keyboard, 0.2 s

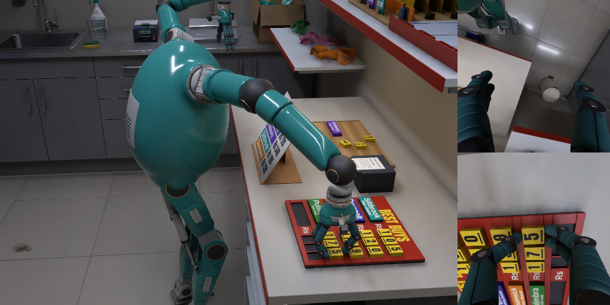R 267 790 986, 4 100 0, -100 4 -6, 34, tips 0 -27 146, 12 24 146, -12 25 146. L -24 550 2129, -1 100 0, -35 0 94, 126, tips 0 75 145, 12 -74 147, -12 -74 147. Base. Camera 822, 0 46 89, 100 1 0

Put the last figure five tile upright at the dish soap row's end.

R> r9 z4 thumb 0 -2 0 index 0 1 0 middle 0 1 0
